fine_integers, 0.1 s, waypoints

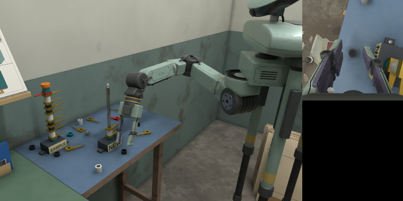R 666 95 62, 12 47 -87, 97 -26 0, 39. Base. Camera 481 966 608, 9 -92 -39, -99 -11 3
66627,9471,6240,-22026,-16902,-5667,3878,0,0,0

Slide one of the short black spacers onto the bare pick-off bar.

66729,9528,3555,-22031,-16894,-5671,3878,32,9,7
